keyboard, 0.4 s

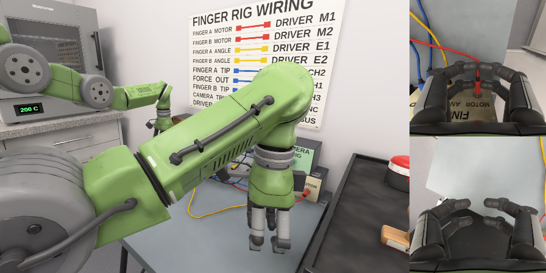R 108 290 295, 0 100 0, 14 0 99, 20, tips 18 -18 130, 18 18 131, -18 18 131, -18 -18 131. L -175 350 868, 0 100 0, -76 0 65, 0, tips 18 7 132, 18 -6 131, -18 -10 129, -18 11 129. Base. Camera 370, 0 32 95, 100 -1 0

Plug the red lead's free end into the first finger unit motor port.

L> d5 r3 w7
